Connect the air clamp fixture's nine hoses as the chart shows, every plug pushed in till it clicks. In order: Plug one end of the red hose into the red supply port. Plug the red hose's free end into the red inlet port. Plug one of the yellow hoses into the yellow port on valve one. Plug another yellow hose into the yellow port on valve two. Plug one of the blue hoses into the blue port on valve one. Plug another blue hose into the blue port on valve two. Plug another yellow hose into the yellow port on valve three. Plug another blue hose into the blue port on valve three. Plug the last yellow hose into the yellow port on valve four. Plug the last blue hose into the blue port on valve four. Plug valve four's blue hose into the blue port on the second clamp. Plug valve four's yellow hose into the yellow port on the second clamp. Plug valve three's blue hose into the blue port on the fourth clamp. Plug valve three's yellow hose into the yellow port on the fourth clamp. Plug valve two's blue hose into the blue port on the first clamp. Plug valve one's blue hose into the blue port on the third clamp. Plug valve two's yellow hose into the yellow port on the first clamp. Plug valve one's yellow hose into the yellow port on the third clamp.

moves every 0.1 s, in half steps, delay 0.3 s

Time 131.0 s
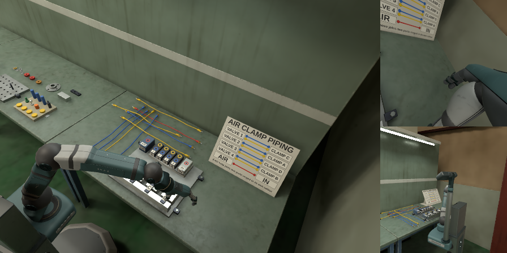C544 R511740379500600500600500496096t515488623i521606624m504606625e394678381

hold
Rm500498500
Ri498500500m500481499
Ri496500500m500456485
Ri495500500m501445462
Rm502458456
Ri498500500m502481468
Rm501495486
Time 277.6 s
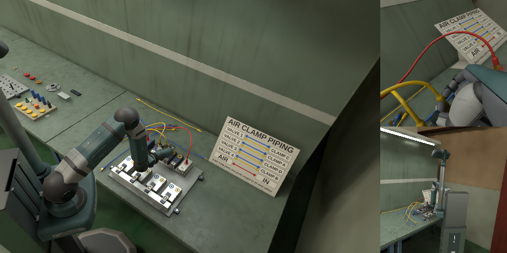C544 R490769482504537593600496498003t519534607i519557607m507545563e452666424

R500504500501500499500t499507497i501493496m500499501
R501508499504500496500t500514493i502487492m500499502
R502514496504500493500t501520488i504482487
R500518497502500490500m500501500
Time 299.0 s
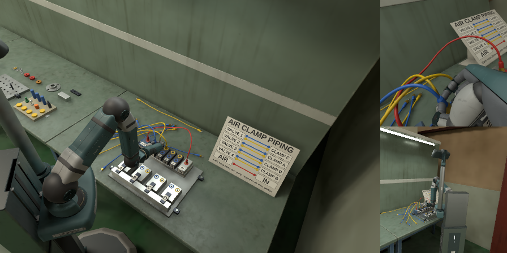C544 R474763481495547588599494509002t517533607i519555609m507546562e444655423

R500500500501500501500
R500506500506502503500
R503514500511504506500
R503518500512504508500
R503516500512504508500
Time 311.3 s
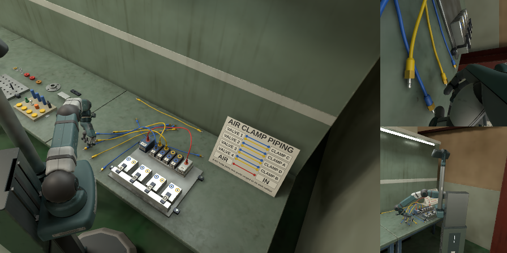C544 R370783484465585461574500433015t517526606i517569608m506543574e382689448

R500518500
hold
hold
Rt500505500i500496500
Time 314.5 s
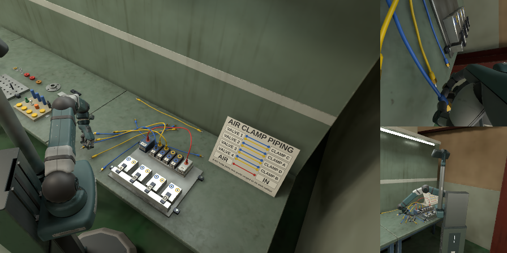C544 R372779473465585461575501434001t517535606i520557608m506545563e382676445

R491458402497488500500t503520487i503481486
R485438413500486500500i504481486
R483424426500486500500
R485412446497488500500
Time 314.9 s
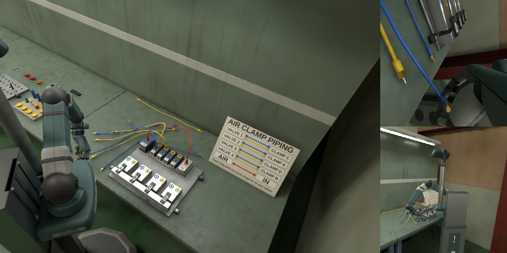C544 R373775450467585459578500438001t518536606i519557608m506545562e381659437

R486400464497490500500
R485394484497492500500
R486392497497494500500
R487392504499496501500
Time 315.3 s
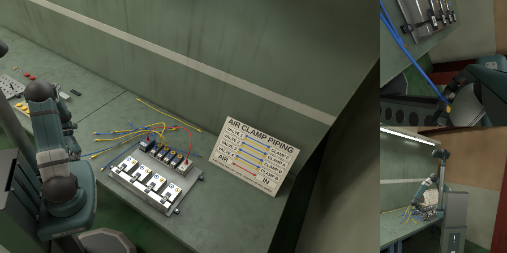C544 R370760436470585457583501445000t518536606i518557608m506545562e379642423

R488392508501496504500
R488392514507492510500
R487394518512490516500
R488408522518488519500
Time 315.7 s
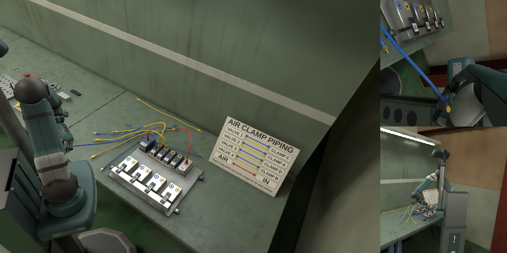C544 R366734434472585456586501449000t518536606i518557608m506545562e382630409

R491426522520486522500
R492438524523486525500t502519489i504482487
R493444525525486523500t502515492i503485490
R494446522526484522500t502517491i504483489
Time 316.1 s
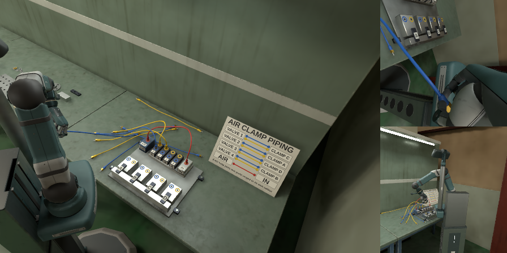C544 R364715438466586461588515456000t518536606i518557608m506545562e387622396

R492448524528484521500t503519489i504481487
R492448524526484519500t503520488i504480486
R491448522528482518500
R491448522528482518500
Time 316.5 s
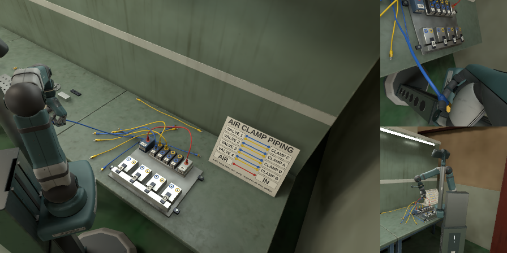C544 R361701444453585474588540473000t518536606i519557608m506545562e393618385

R491448522528482515500t502519489i504482487
R492448524529482514500t501515492i503485490
R492450524529482514500t501511495i502488493m500500499
R491450522531482512500t501508496i502490494
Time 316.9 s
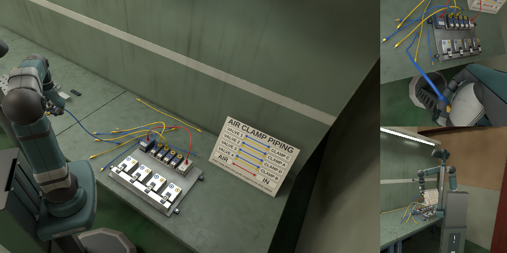C544 R359689450445582485583555495000t518536606i519557608m506545562e397616375

R491450522531482512500
R492448524531482510500m500500501
R492448524532482508500
R491450522532482508500
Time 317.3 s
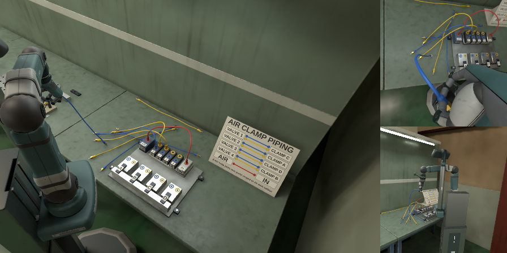C544 R357678456439579494577561519001t517536606i521557608m506545561e400615368

R491450522532482505500t501510495i501489493
R489450527532482505500t501509496i501490494
R489452532534484504500t501510495i502490493
R494454538534486504500t502513494i503488492
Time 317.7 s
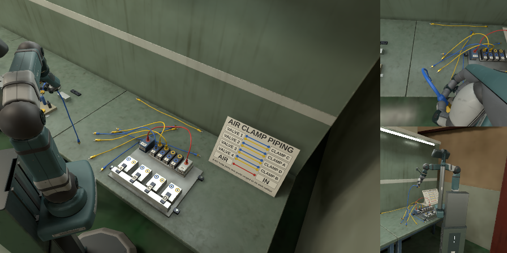C544 R355667461434575503568558544001t518535606i519557608m506545562e403615361

R501460542535488503500t502515492i503486490
R513470546537490501500t502517491i504484489
R525478550537494498500t502519489i504482487
R539488554538498497500t502520488i504481486
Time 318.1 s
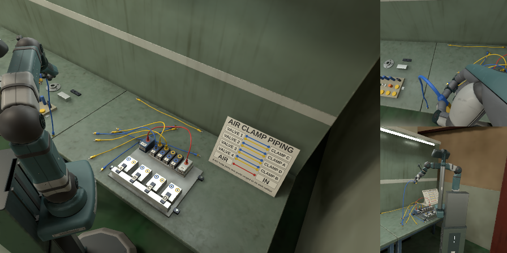C544 R353656469431571513560546565001t518535606i518557608m506545562e404615358

R552498553537500496500
R565504546537504493500
R575508542537508493500
R579512538537508490500
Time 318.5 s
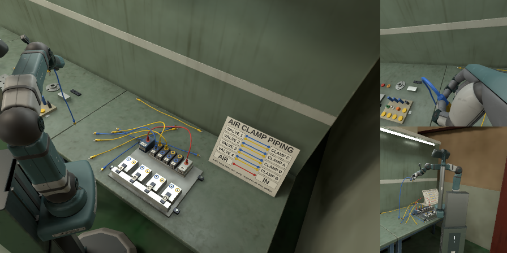C544 R359652481432567529558525578000t519536606i519557608m506545562e404616356

R581514537534510487500
R579514535533510486500
R580514532533510486500
R578520523533510483500
